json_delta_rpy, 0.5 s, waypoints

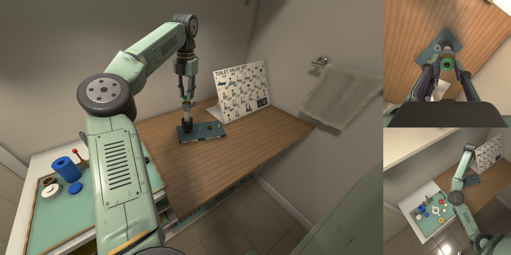R 736 -329 1041, 0 1 -100, 89 45 0, 30. Base. Camera 228 -45 1342, 65 -40 -64, -52 -85 0

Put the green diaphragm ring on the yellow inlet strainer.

{"arm": {"position": {"x": 0.5, "y": 0.3, "z": -6.4}, "rotation": {"roll": -0.2, "pitch": -0.1, "yaw": 0.0}, "grip": 0.22}}
